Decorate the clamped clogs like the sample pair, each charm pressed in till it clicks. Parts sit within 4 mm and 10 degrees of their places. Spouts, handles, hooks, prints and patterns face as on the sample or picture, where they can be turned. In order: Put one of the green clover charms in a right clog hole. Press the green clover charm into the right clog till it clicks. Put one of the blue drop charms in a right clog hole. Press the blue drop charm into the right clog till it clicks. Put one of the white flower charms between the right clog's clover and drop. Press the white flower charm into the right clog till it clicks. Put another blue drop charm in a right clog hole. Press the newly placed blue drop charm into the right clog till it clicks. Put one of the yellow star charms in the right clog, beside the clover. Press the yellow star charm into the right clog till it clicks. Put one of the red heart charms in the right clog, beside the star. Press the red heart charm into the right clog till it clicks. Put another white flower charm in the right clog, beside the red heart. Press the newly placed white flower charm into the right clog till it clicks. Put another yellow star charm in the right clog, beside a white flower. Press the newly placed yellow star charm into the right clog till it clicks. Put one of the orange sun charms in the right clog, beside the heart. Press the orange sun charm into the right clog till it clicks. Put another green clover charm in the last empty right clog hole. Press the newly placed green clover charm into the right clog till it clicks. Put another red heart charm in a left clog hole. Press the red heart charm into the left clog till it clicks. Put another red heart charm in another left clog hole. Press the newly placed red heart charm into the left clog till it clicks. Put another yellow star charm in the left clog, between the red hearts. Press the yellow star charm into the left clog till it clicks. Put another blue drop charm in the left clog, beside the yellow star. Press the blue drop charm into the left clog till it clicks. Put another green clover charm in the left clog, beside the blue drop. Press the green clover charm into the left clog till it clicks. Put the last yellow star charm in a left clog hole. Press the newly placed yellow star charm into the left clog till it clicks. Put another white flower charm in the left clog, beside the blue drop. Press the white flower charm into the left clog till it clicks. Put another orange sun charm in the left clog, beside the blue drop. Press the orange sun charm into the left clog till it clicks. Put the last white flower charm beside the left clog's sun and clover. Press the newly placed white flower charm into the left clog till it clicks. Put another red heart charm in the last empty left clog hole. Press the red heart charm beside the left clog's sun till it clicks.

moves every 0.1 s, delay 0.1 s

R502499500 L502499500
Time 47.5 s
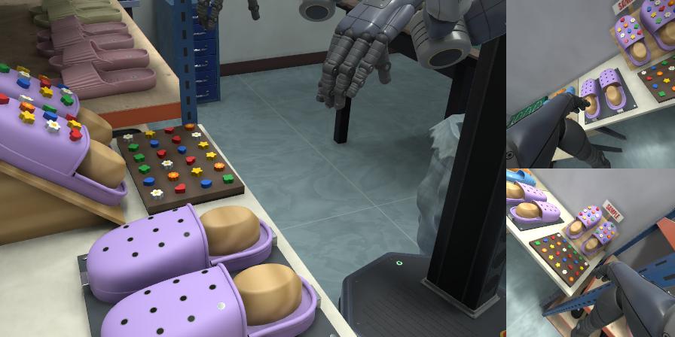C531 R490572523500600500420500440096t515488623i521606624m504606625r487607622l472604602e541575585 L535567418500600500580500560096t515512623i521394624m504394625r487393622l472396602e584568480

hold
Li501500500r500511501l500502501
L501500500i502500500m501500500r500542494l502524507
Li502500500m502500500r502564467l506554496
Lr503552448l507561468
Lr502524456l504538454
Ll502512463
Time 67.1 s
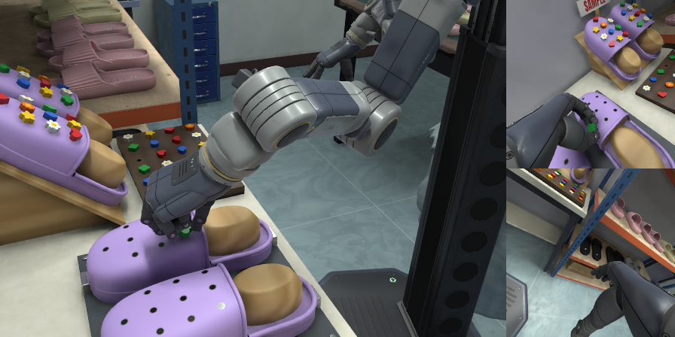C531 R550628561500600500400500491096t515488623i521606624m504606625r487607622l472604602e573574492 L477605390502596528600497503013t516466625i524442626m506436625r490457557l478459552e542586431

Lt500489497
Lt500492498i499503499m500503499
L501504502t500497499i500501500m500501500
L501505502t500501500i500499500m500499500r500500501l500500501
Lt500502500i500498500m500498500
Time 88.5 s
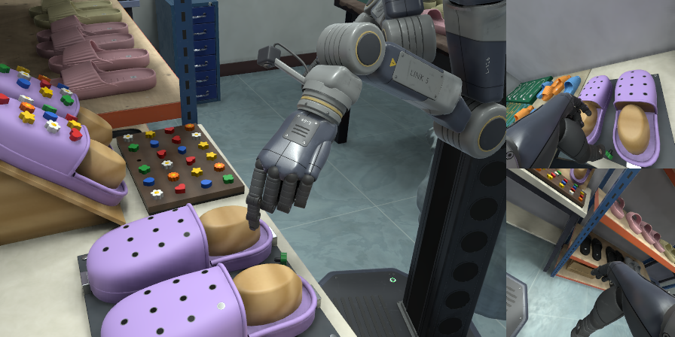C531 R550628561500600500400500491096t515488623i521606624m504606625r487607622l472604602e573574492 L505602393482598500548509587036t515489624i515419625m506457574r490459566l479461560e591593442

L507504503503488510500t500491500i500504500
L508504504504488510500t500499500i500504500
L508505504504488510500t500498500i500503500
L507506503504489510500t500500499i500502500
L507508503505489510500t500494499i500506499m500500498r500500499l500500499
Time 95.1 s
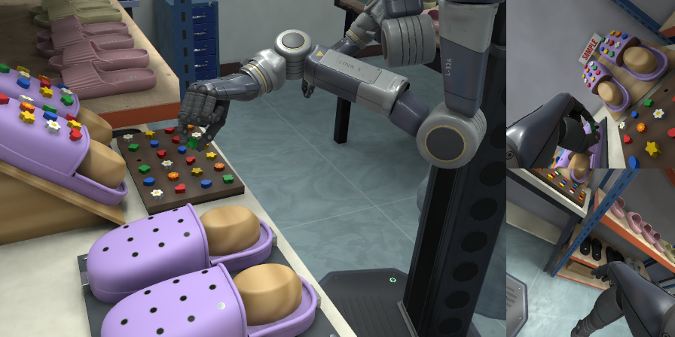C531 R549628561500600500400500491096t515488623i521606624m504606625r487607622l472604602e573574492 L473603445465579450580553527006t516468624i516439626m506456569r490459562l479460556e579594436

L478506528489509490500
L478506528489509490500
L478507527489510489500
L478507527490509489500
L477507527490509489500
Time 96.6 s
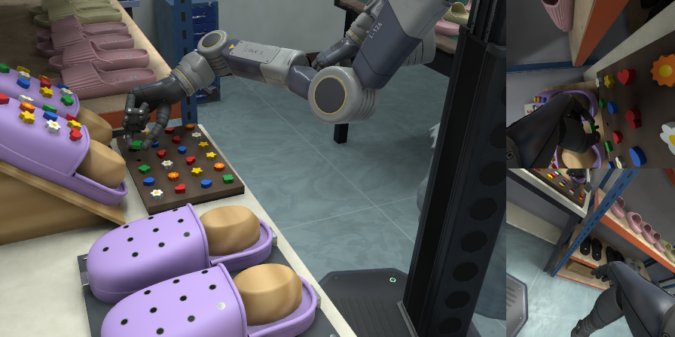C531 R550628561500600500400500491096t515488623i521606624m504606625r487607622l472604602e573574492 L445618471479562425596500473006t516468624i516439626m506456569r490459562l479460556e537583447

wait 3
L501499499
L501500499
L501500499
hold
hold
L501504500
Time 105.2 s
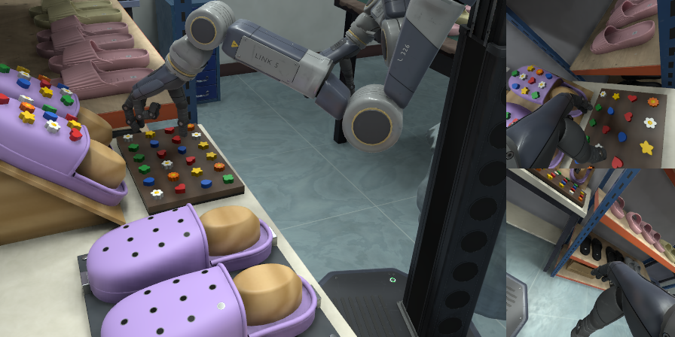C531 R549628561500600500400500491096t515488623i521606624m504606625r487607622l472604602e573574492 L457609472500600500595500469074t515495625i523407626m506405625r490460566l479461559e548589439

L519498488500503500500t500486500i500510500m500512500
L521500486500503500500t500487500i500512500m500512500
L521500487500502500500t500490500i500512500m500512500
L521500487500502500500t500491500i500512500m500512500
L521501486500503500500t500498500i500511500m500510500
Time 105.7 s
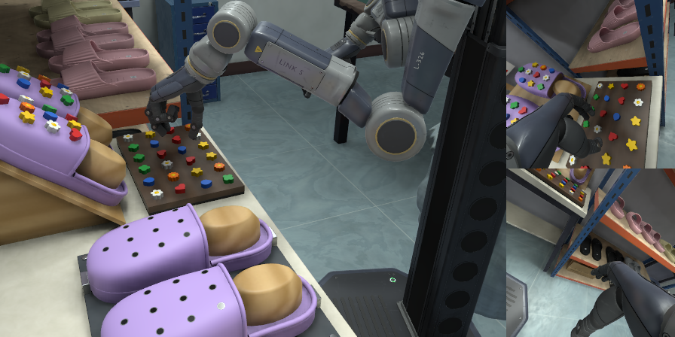C531 R550628561500600500400500491096t515488623i521606624m504606625r487607622l472604602e573574492 L467609465500600500594500465039t515478625i523424625m506425626r490460566l479461559e557592437

L521501486500503500500t500497500i500505500m500506500
L522501487499503500500t500499499m500501499
L522501487500503499500t500493498i500502499m500502499r500499499l500500499
L521502487500503499500t500498500i500502500r500499500l500501500
L520502486500503500500t500495499i500504499m500504499r500500499l500500499
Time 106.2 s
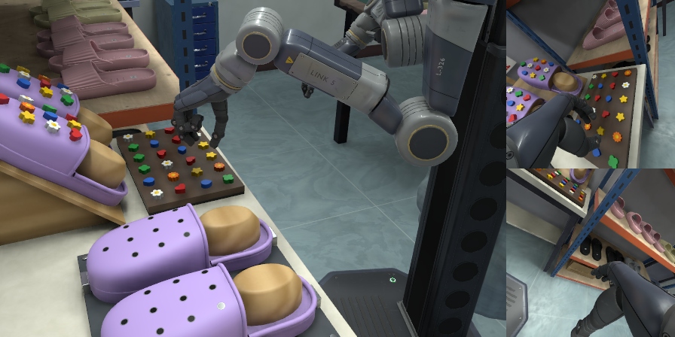C531 R550628561500600500400500491096t515488623i521606624m504606625r487607622l472604602e573574492 L480610457500600500591500459024t515471624i523433625m506433625r490460565l479461559e570594437

L520503487500503500500t501493498i500504499m500505499r500500497l500500497
L517507490500503500500t500502501i500500501m500499501r500500501l500500501
L513511493500503500500t500504501i500498501
L510513494500503500500r500500502l500500502
L509513494r500500501
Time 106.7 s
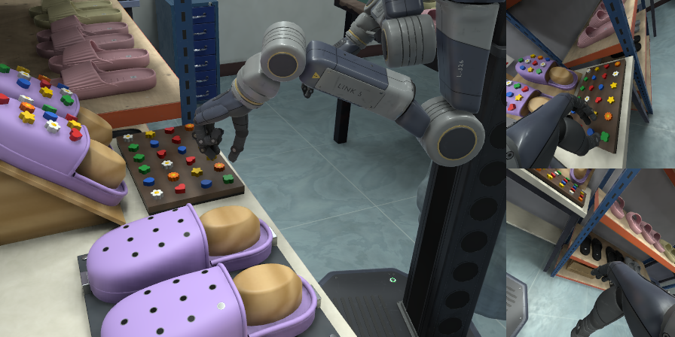C531 R550628561500600500400500491096t515488623i521606624m504606625r487607622l472604602e573574492 L487613452500600500589501454023t515472624i523434626m506434625r490460566l479461559e578594438

L506510497499502500500
L502507499
L501506500500501500500
L501505500
L501503501
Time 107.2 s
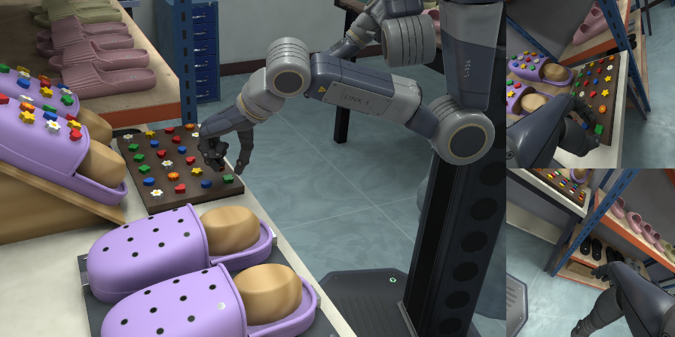C531 R549628561500600500400500491096t515488623i521606624m504606625r487607622l472604602e573574492 L489619450500600500588500452025t515473624i523433626m506433625r490460566l478461559e582594439

hold
hold
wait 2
L500506500
L500512500t500496500i500505500m500504500
L501510500m500505500
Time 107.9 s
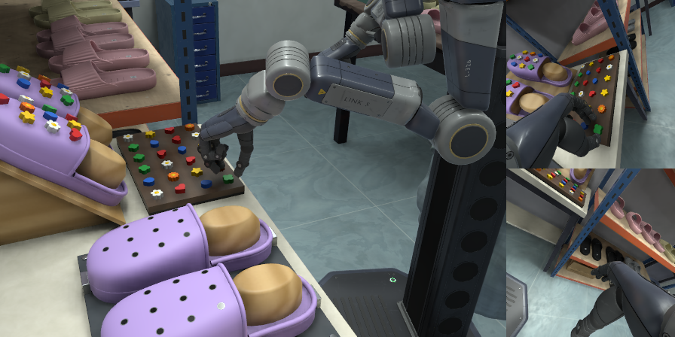C531 R549628561500600500400500491096t515488623i521606624m504606625r487607622l472604602e573574492 L489620450500600500588500452025t515473624i523433626m506433625r490460566l478461559e583594439

L501506500t500496500i500506500m500505500
Lt500496500i500506500m500505500
Lt500501500i500504500m500505500
Li500500499m500506500
Lt500496499i500503499m500501499r500500499
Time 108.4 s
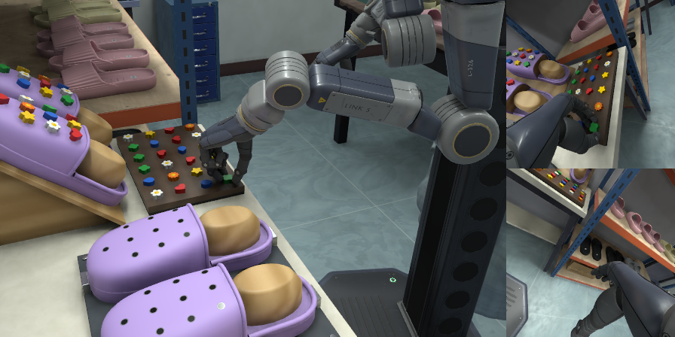C531 R550628561500600500400500491096t515488623i521606624m504606625r487607622l472604602e573574492 L489623450500600500588500452015t515469625i524439626m506439626r490460566l478461559e584594439

Lt501490497i500504498m500501498r500500497l501500498
Lt501488497i499506499m500502498
Lt501490498i499504499r500500497l501499497
L500498500i499505499r500500497
L500496500m500504498r500500497l501500498
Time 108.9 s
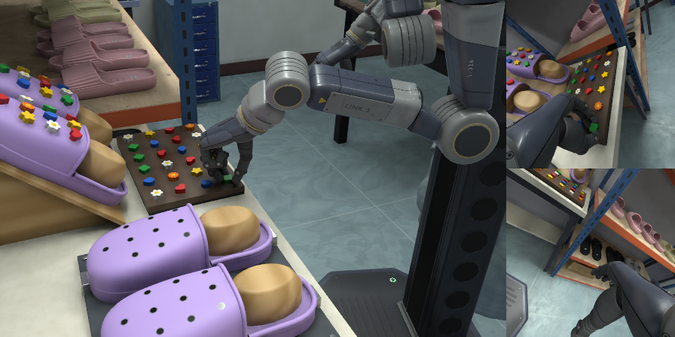C531 R550628561500600500400500491096t515488623i521606624m504606625r487607622l472604602e573574492 L489623450500600500588500452013t515468624i524441625m506440625r490460563l479461557e584594439

L500492500t501491497r500500497l500500498
L501486500500499500500r500500497l500500498
L501476498502494500500l500500498
L500469492504488499500r500499497l500499498
L496469477505485499500
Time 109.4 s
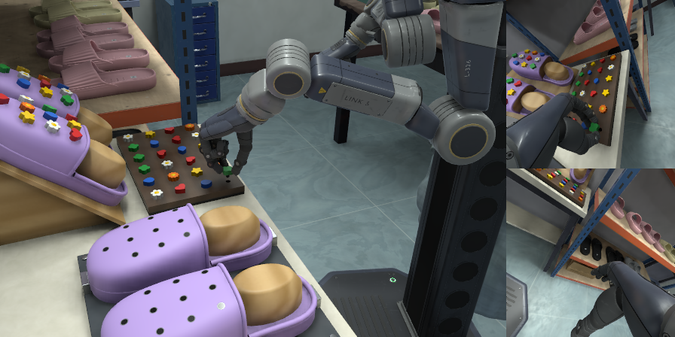C531 R549628561500600500400500491096t515488623i521606624m504606625r487607622l472604602e573574492 L489617450500600501589501455013t515468624i524441626m506440625r490460559l479460554e582594439

L493472462505484499500
L492477454505484498500t501491498i499506498m500504499r499499499l500499498
L492480451505485498500
L492483451505485498500
L492486450504485498500r500499499
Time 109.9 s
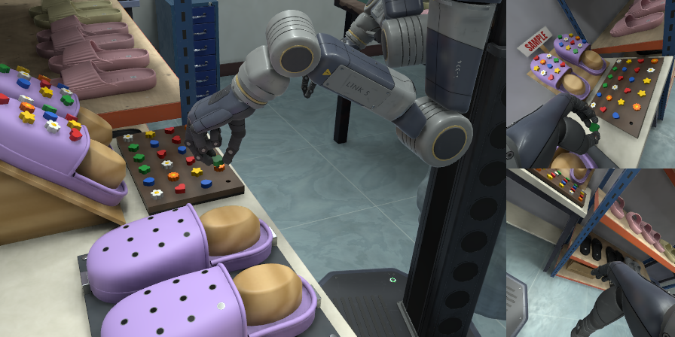C531 R549628561500600500400500491096t515488623i521606624m504606625r487607622l472604602e573574492 L485602427501599512599501486013t515468624i524441626m506440625r490458557l478458551e568594436

L492489449504485497500
L491491449504485497500
L491493449504485497500
L492497450504485497500
L493504457504485496500
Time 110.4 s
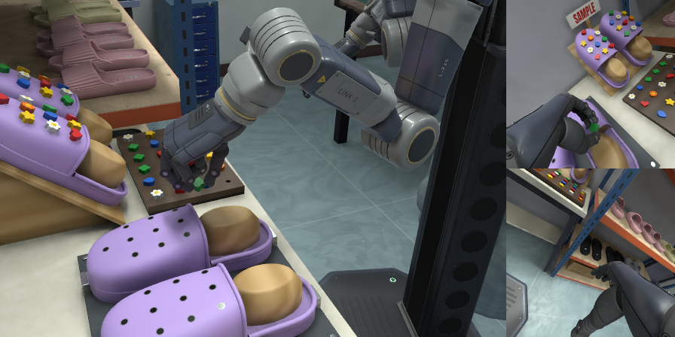C531 R549628561500600500400500491096t515488623i521606624m504606625r487607622l472604602e573574492 L480597402502598520599496512013t515468624i524441626m506440625r490458556l478458551e555591429

L494511467504486496500
L497513483503489498500
L500511497501493499500
L502506503500497499500
hold
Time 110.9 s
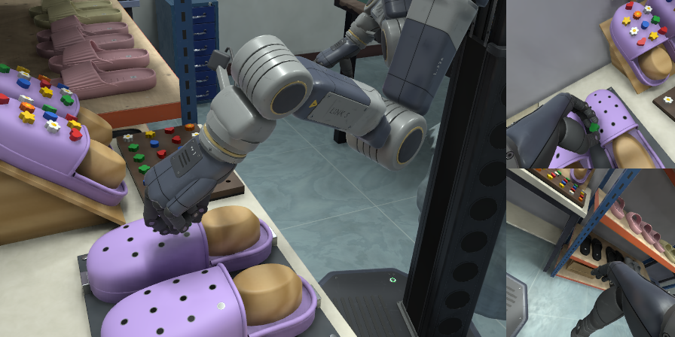C531 R549628561500600500400500491096t515488623i521606624m504606625r487607622l472604602e573574492 L477602388502596528594489533013t515468624i524441626m506440625r490458556l478458551e550589425

hold
hold
hold
L500499502
Lt502491498i498506498r500499500
L500499502
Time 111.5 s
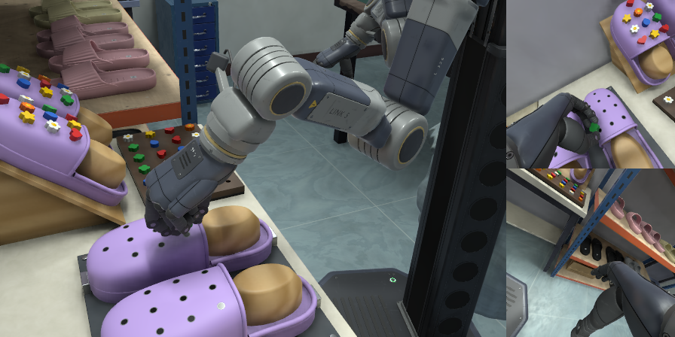C531 R549628561500600500400500491096t515488623i521606624m504606625r487607622l472604602e573574492 L477603388502596528593488534013t515468624i524441626m506440625r490458556l478458551e551589425

hold
hold
hold
L502503502
L502506503500501501500
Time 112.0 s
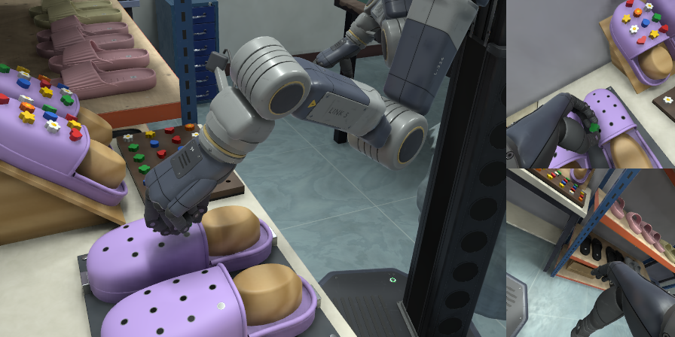C531 R549628561500600500400500491096t515488623i521606624m504606625r487607622l472604602e573574492 L477603389502596528593488534013t516469624i524441626m506440625r490457556l478458551e551589426

L501506503
L501505502
L501504502
L501503502
hold
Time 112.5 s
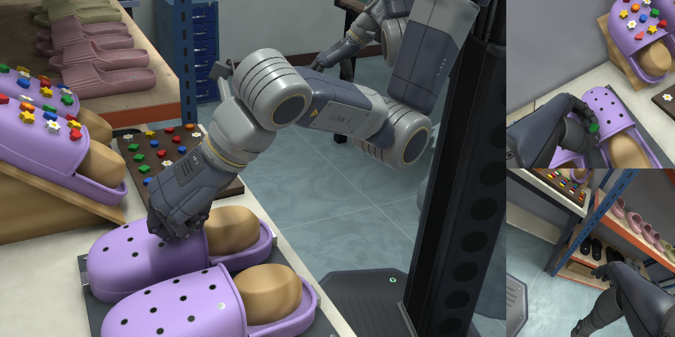C531 R550628561500600500400500491096t515488623i521606624m504606625r487607622l472604602e573574492 L477606389502596528594489533013t516469624i524441626m506440625r490457556l478458551e553590427

hold
hold
L501500502t501495499i500503499m500501500
L501501502t501500500i500501500m500501500
Lt500502500i500498500m500499500
L500499501t500503500i500497500m500497500
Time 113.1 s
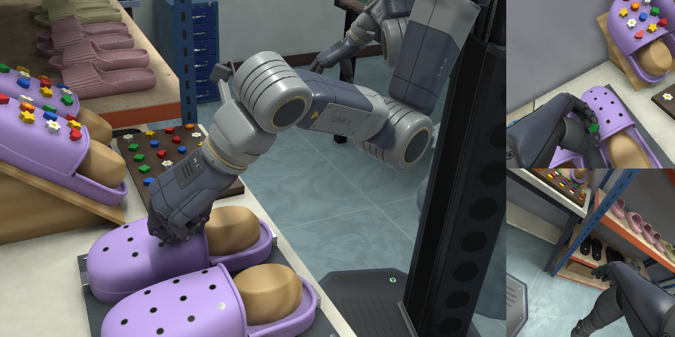C531 R549628561500600500400500491096t515488623i521606624m504606625r487607622l472604602e573574492 L477607390502596528594489533015t516470625i524440626m506440626r490457556l478458551e553590427

Lt500504500i500496500m500496500
Li500496500m500496500
Lt500501500i500496500m500496500r500502503l500501503
Lr500503504
Lr500502506l501502506
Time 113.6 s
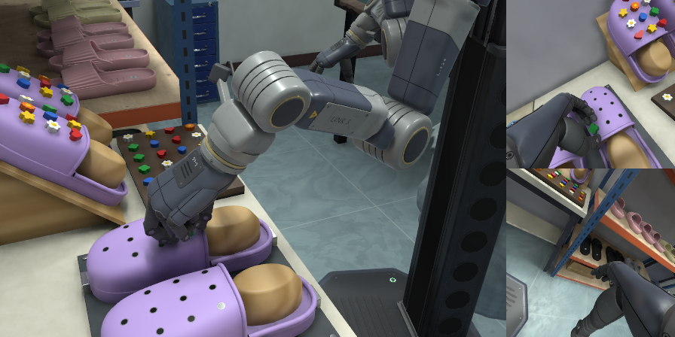C531 R549628561500600500400500491096t515488623i521606624m504606625r487607622l472604602e573574492 L477607390502596528594489533024t515473625i524435626m506435626r490458558l478459552e553590427

Ll500501504
Lt499494500i500506500m500506500r500500506l501501505
L502500501
L502501501t500494500i500506500m500506500
Lt500499500i500506500m500506500l500500501
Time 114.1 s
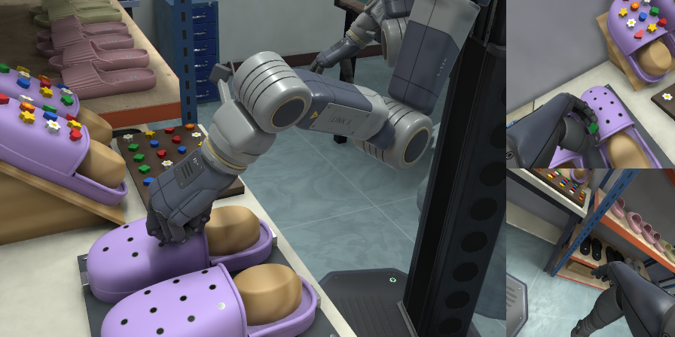C531 R549628561500600500400500491096t515488623i521606624m504606625r487607622l472604602e573574492 L477607390502596528594489533015t515469625i524439626m506438626r490460566l479461559e553590427

Lt500496499i499502499m500503499
Lt501491497i499503498m500504497r500500498l500500498
Lt501488496i499503498m500504497r500500497
Ll501500497
L500499501499497499500i499505499m499506498r500500497l501499497
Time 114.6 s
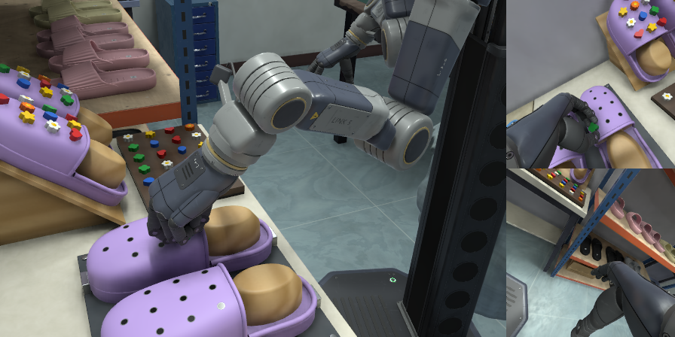C531 R550628561500600500400500491096t515488623i521606624m504606625r487607622l472604602e573574492 L477607390502596528594489533012t515467624i524440625m507439625r490460563l479461557e553590427

L500499501499491497500r500500497
L500499501500488497500l500500498
L501499501500487497500m500506498r500500497l500500498
L501499501500490497500
L501499500500495498500r500499497l500499498
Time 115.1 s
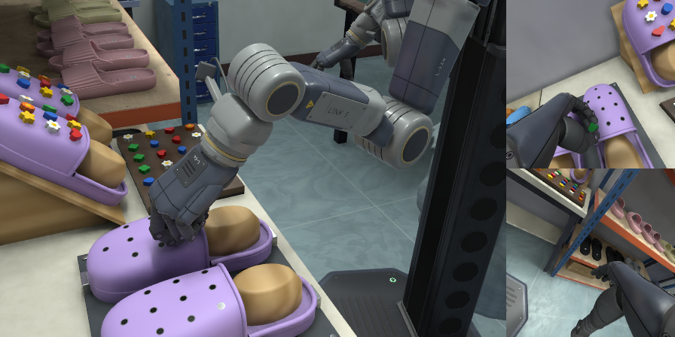C531 R549628561500600500400500491096t515488623i521606624m504606625r487607622l472604602e573574492 L477607390502596528585484550012t515467624i524441625m506439626r490460559l479460554e553590429

Lt500495499i500502499m500503499r500500499l500500499
Lt500501500i500501500m499500500r500500501l500500501
Lt500502500i500498500m500499500
Lt500502500i500497500m500497500r500500502
L501498501t500503500i500496500m500496500r500500501
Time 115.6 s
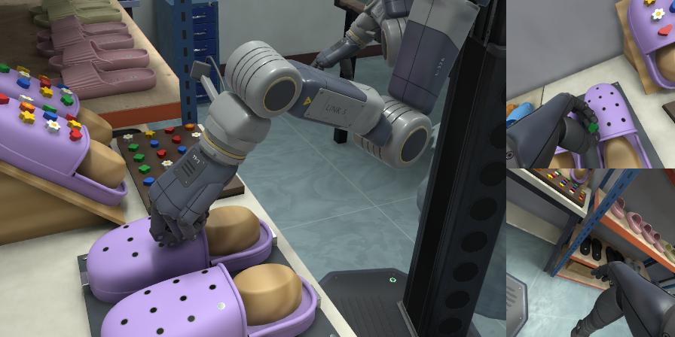C531 R549628561500600500400500491096t515488623i521606624m504606625r487607622l472604602e573574492 L477607390502596528584483551015t515469624i524440626m506438626r490460560l479460554e553590429

Lt500503500i500496500m500496500
Lt500502500i500496500r500500502l500500501
Lr500500503l501501503
Lr499499503l501502503
L500496499499500502500r499500503l500501503
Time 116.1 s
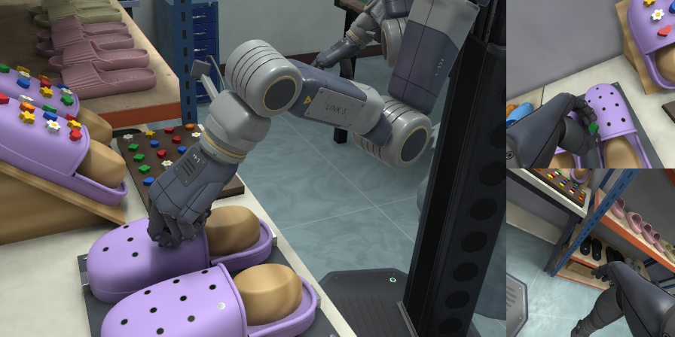C531 R549628561500600500400500491096t515488623i521606624m504606625r487607622l472604602e573574492 L477607390502596528584483551023t515472624i524434625m506434626r491460562l479461556e553590428

L499489497498500503500r500500502
L495488493497500504500t500504500i500496500m501496499r500500502
L488493490497500505500l500500501
L488502492498500504500r500500501l500500501
L494509499m500499500
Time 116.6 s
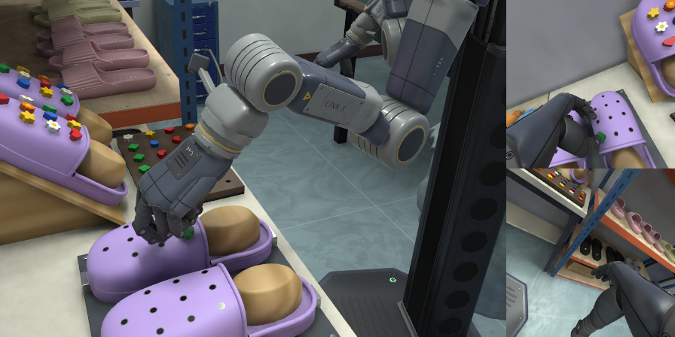C531 R550628561500600500400500491096t515488623i521606624m504606625r487607622l472604602e573574492 L473603386496597524585491552030t515475624i524431625m507431625r490459565l478461559e552590428

L499515504
L502520507
L503524509
L502524508
Lt499506503
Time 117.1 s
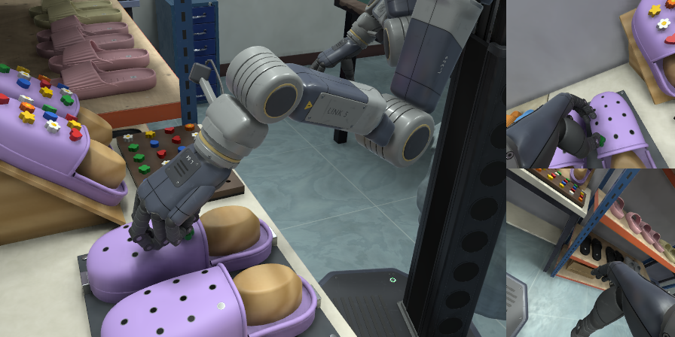C531 R550628561499600500400499491096t515488623i521606624m504606625r487607622l472604602e573574492 L473606387493597523585494552026t516471622i524430625m506430625r490460566l478461559e553590428

Lt499508503
Lt499509504
L500513503t499509504
L499495498t499510504
L499483495499504500500t499502502i500505500m500504501
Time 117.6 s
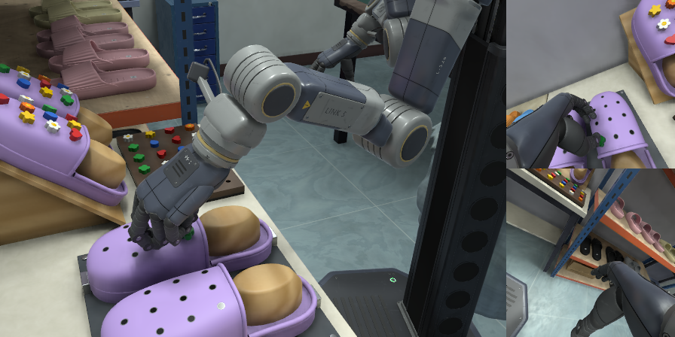C531 R550628561499600500400499491096t515488623i521606624m504606625r487607622l472604602e573574492 L472606386495597524585491552027t516472624i524430625m506430625r490460566l478461559e552590428

L501477496497511503500t500496499m500504500
L502482504496516504500t500492498i500501500m500501500
L499488514497518505500t500496499i500501500m500502500
L495494519497517504500
L494499522497517503500
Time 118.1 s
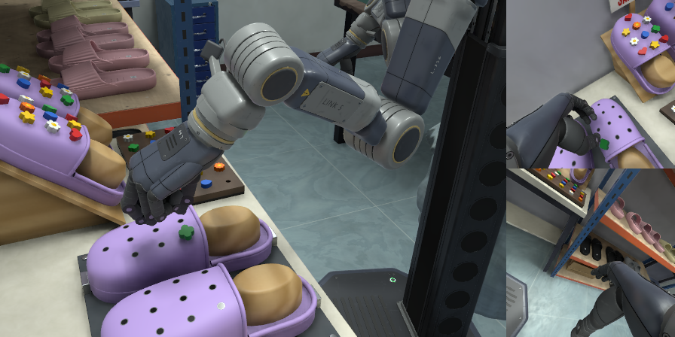C531 R550628561500600500400500491096t515488623i521606624m504606625r487607622l472604602e573574492 L471598389496598520596499526022t515471624i524434626m506434626r490460566l478461559e549588425

L494501523498518503500
L494501522498518503500
L495501522497518503500
L495501522497518503500
L495502522498517503500
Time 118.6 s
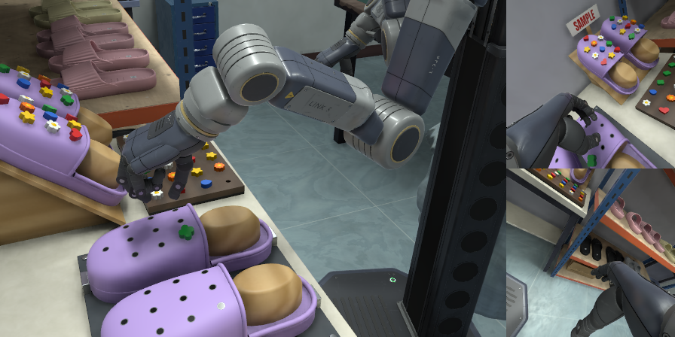C531 R550628561500600500400500491096t515488623i521606624m504606625r487607622l472604602e573574492 L468599400497599517600504496021t515471625i524435626m506435626r490460566l478461559e549588425

L494502522498517503500
L494503522498518502500
L494503522498518502500
L495503522498517503500
L495503522498518502500
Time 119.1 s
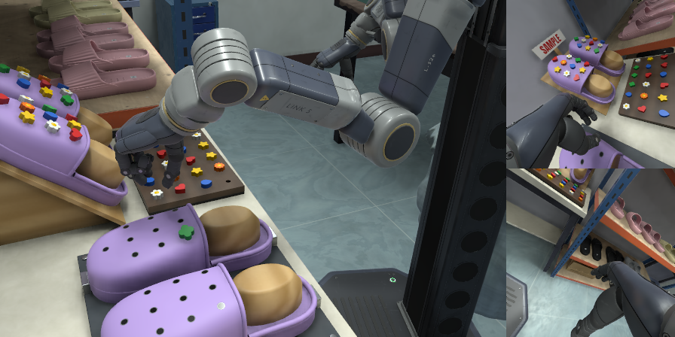C531 R549628561500600500400500491096t515488623i521606624m504606625r487607622l472604602e573574492 L464600412497599514592508462021t515471625i524435626m506435626r490460566l478461559e547588425

L495504522498518502500
L494504521498517502500
L494504521498517502500
L495504521497518502500
L495505522497518501500
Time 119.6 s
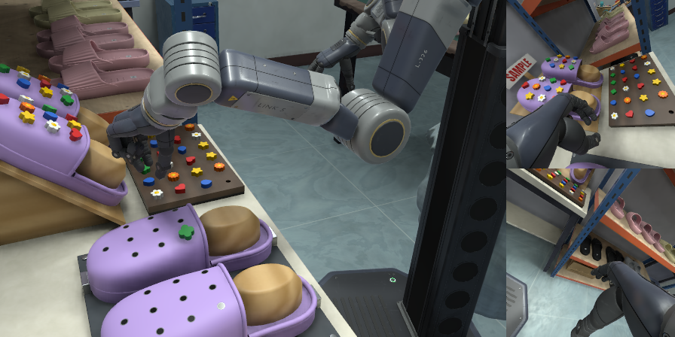C531 R549628561500600500400500491096t515488623i521606624m504606625r487607622l472604602e573574492 L460603425498600510571508430021t515471625i524435626m506435626r490460566l478461559e542585424

L495505521498518501500
L495506521498518501500
L495506521498518501500
L495506521498517501500
L495506521498517501500
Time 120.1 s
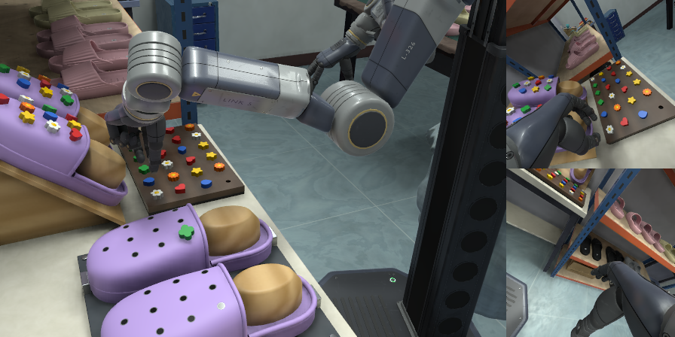C531 R549628561500600500400500491096t515488623i521606624m504606625r487607622l472604602e573574492 L457607436499600506544506410021t515471625i524435626m506435626r490460566l478461559e536581424

L495507521498518501500
L495508520499518501500
L495510518499518500500
L496513517498518500500
L498515513498518501500
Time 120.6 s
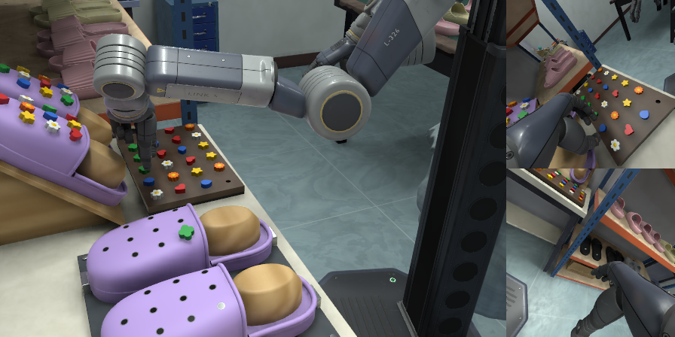C531 R549628561500600500400500491096t515488623i521606624m504606625r487607622l472604602e573574492 L454612446500600503510503401021t515471625i524435626m506435626r490460566l478461559e527575425

L499516506498518501500
L500514501498515500500
L501509501499510500500
L502504501500505500500
hold
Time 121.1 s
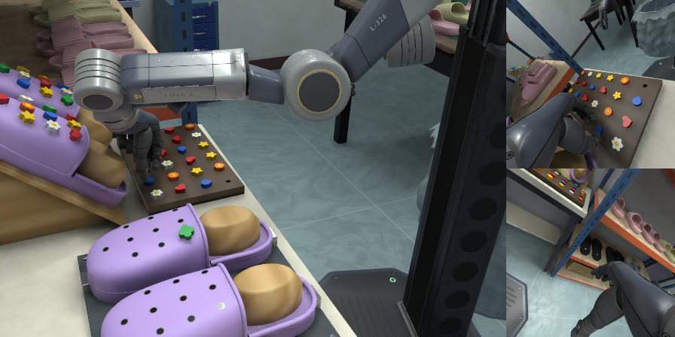C531 R549628561500600500400500491096t515488623i521606624m504606625r487607622l472604602e573574492 L453619448500600500487500401021t515471625i524435626m506435626r490460566l478461559e522570426

hold
hold
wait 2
L500503500499494500500
L501506500499488500500
L501507501500486500500
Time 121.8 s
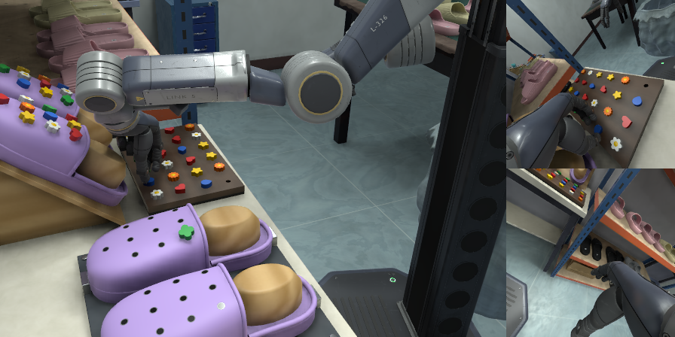C531 R549628561500600500400500491096t515488623i521606624m504606625r487607622l472604602e573574492 L453620448500600500493500400021t515471625i524435626m506435626r490460566l478461559e522571426

L501506501500487501500t500496500i500505500m500505500
L501506500500492501500t500495500i500506500
L501505500t500495500i500506500m500506500
Lt500495500i500506500m500506500
Lt500499499i499502499m500501499
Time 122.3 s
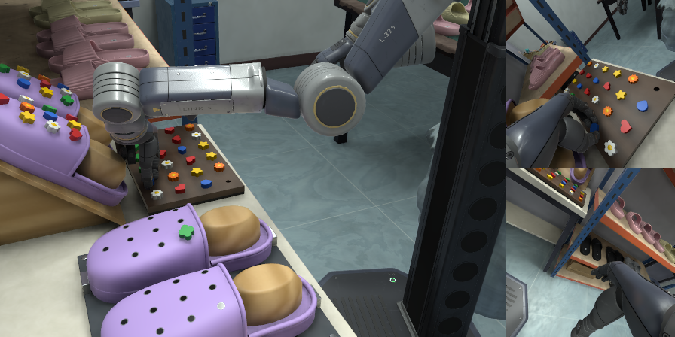C531 R550628561500600500400500491096t515488623i521606624m504606625r487607622l472604602e573574492 L453623448500600500508500400012t515467625i524440626m506440626r490460566l478461559e527576426

Lt500494498i499503499m500502499r500500499
Lt501489496i499504498m500503497r500500497l501499498
Ll501499497
Li499505498m499504498r500500497
Lr500500497l501499498
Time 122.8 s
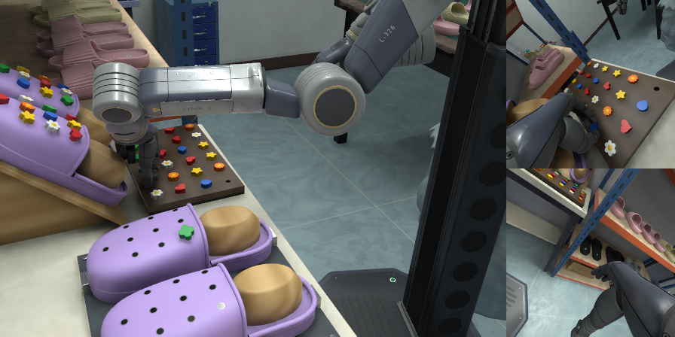C531 R549628561500600500400500491096t515488623i521606624m504606625r487607622l472604602e573574492 L453623448500600500508500400010t515465624i524441625m507441625r490460563l479460556e527576426

L501498501l501500498
L501496501r500500497l500500498
L501492500
L501486500r500499497l500500498
L501477500499499498500
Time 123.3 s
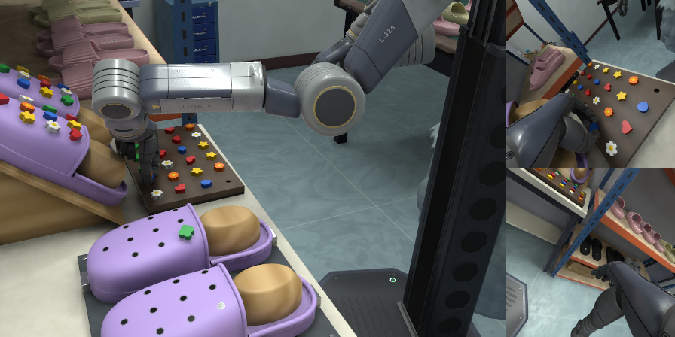C531 R549628561500600500400500491096t515488623i521606624m504606625r487607622l472604602e573574492 L454621448500600500508500400009t515465624i524441625m506441625r490460559l479460554e527576426

L502471497497498496500r500499498l500499498
L506470485496498495500
L510472472496497495500r499499498
L513477464496497496500
L515481462496498496500r500499499l500499499
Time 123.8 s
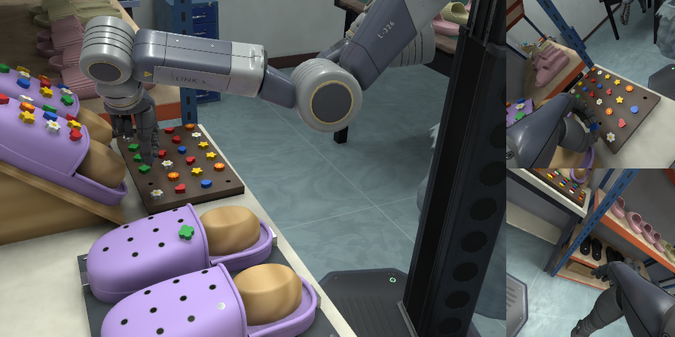C531 R549628561500600500400500491096t515488623i521606624m504606625r487607622l472604602e573574492 L457605437508599493512492401009t515465624i524441625m506441625r490458556l478459552e525573422

L516484461496498495500
L515485460496498495500
L515487460496498496500
L515490461496498496500
L514499466495498495500
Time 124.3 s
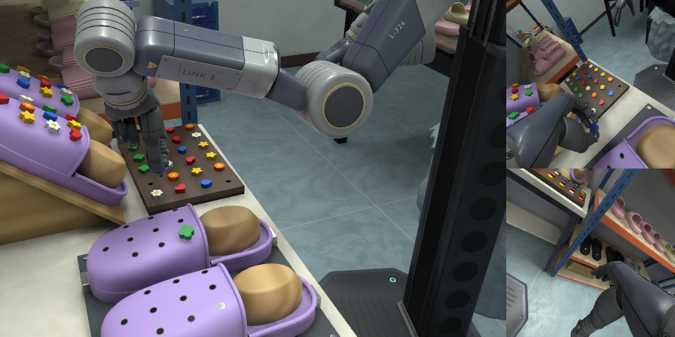C531 R549628561500600500400500491096t515488623i521606624m504606625r487607622l472604602e573574492 L466598414516598487515485402009t515465624i524441625m506441625r490458556l478458551e526570413

L513507473495498495500e505498486
L509510485497499497500e506500491
L504510495498499499500
L502506501
Lt500491498i499506498r499499500
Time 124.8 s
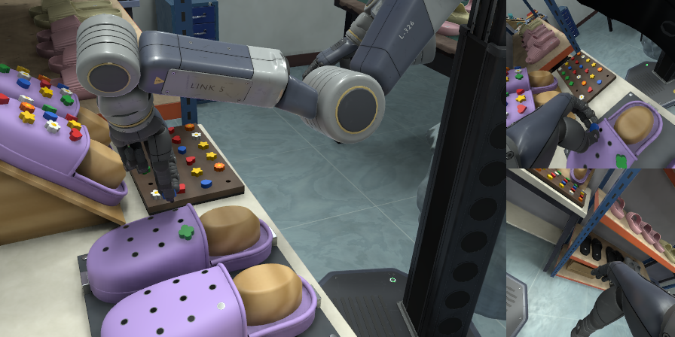C531 R549628561500600500400500491096t515488623i521606624m504606625r487607622l472604602e573574492 L470603406521596482517479404009t515465624i524441625m506441625r490458556l478458551e529570409

L501499501
hold
hold
L502502500499496500500t500493498i499505499m501503499
L503506499498493501500t500494498i499504499
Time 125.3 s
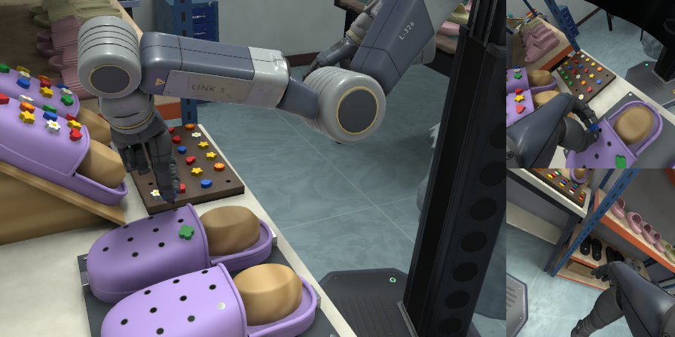C531 R549628561500600500400500491096t515488623i521606624m504606625r487607622l472604602e573574492 L470603406521596482517478404009t514465624i524441625m506441625r490457556l478458551e529570409

L503506499499495501500m500502499r500500501l501500501
L502505500t501495499r500501501
L502504500m500502500r500501502l501501501
L502503500t501496499i499502499
L502502500t500498500i500501500m500501500r500499500l499500500
